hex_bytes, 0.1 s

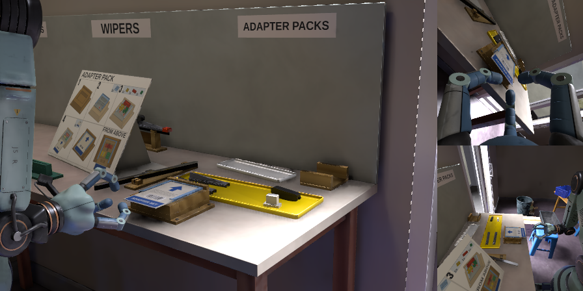R -211 345 972, 59 8 80, 72 -49 -49, 30, tips 0 -23 133, 20 11 133, -19 12 133. Base. Camera 414, -1 24 97, 100 3 0

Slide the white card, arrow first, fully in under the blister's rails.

done
